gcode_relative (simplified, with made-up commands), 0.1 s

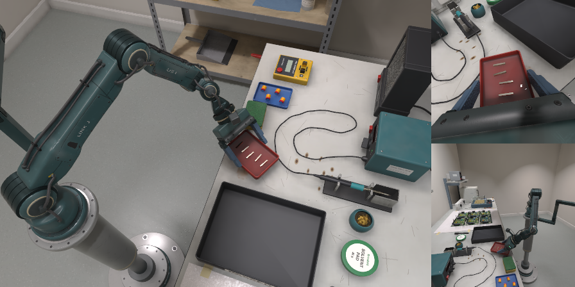R 531 -25 36, 23 -71 -67, -95 -31 0, 99. Camera 286 -428 892, 17 48 -86, 90 -43 -7

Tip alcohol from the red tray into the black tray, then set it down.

G91 G1 X-2.6 Y-4.9 Z10.0 A0.0 B0.0 C0.0 S95.6
